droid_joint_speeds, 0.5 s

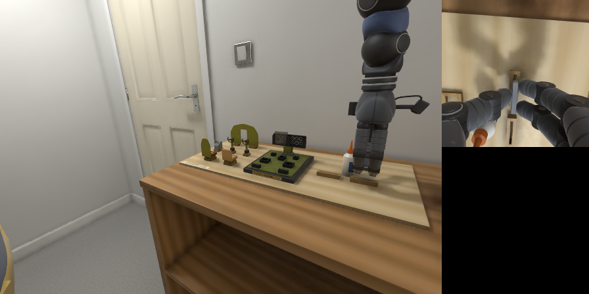R joints 116 49 -130 105 -68 11 -36, 739 -393 60, 0 -1 -100, -100 4 0, 5, tips 0 -16 177, 15 12 178, -15 12 178. Torso joints 621. Base. Camera 170 -375 277, 77 56 -30, 57 -82 -7

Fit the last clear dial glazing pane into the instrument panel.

[0.04, -0.01, -0.02, 0.01, 0.00, 0.03, 0.01, 1.00, 0.000, 0.021, -0.006, 0.000, -0.017, -0.005, 0.000, -0.008, -0.005, 0.001, 0.000, 0.000, 0.000]
